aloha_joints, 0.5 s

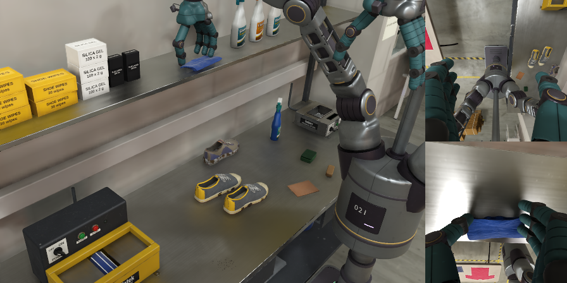R joints 4 24 -81 60 19 95 100, 355 -820 732, -3 0 -100, -99 -9 4, 120, tips 0 -74 231, 37 67 234, 0 74 234, -37 72 234. L joints -48 15 -4 63 -15 115 129, 453 -3 958, 0 0 -100, 0 -100 0, 202, tips 0 120 232, 37 -117 234, 0 -117 234, -37 -117 234. Torso joints 377. Camera 1593 406 1373, -64 -56 -53, -68 73 5
[-0.840, 0.270, -0.074, 1.103, -0.253, 2.004, 2.256, 1.00, 0.000, 0.120, 0.232, 0.037, -0.117, 0.234, 0.000, -0.117, 0.234, -0.037, -0.117, 0.234, 0.071, 0.428, -1.417, 1.041, 0.330, 1.656, 1.747, 0.60, 0.000, -0.074, 0.231, 0.037, 0.067, 0.234, 0.000, 0.074, 0.234, -0.037, 0.072, 0.234, 0.377]

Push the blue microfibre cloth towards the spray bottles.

[-0.841, 0.270, -0.074, 1.102, -0.254, 2.004, 2.258, 1.00, 0.000, 0.120, 0.232, 0.037, -0.117, 0.234, 0.000, -0.117, 0.234, -0.037, -0.117, 0.234, 0.060, 0.418, -1.423, 1.062, 0.322, 1.639, 1.740, 0.55, 0.000, -0.068, 0.231, 0.037, 0.065, 0.234, 0.000, 0.070, 0.234, -0.037, 0.069, 0.234, 0.377]
